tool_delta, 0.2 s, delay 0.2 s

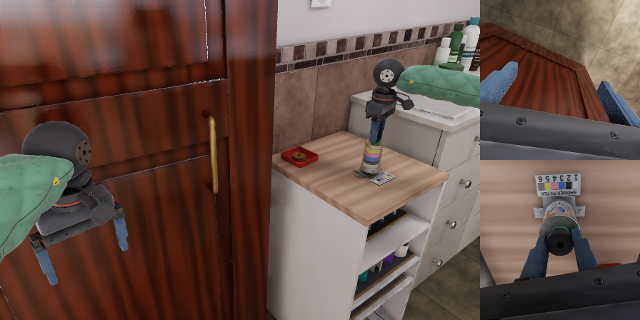R 440 459 1017, -1 100 -1, -70 -1 -71, 32. L -266 425 440, 0 100 0, -76 0 -65, 110. Base. Camera 596, -1 47 88, 100 1 0

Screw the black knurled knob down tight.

R500500500501500589492 L500500500500500500500 B500500500
